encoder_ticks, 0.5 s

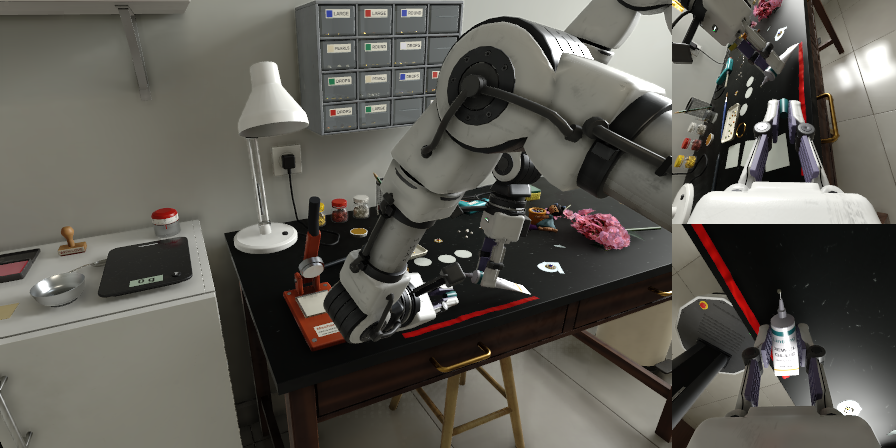R joints 138 3 117 26 -17 -61, 511 -227 53, 10 16 -98, 58 -81 -8, 28. L joints 118 -17 93 89 -77 158, 528 -65 86, -17 -92 -35, -63 37 -68, 10. Torso joints 530. Camera 310 498 467, 57 -73 -39, -80 -60 -4
3617,2081,3377,2341,1854,1350,28,3394,1858,3110,3058,1176,3850,10,530

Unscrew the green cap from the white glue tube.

3616,2133,3374,2060,1864,1826,24,3394,1858,3110,3058,1176,3850,7,530
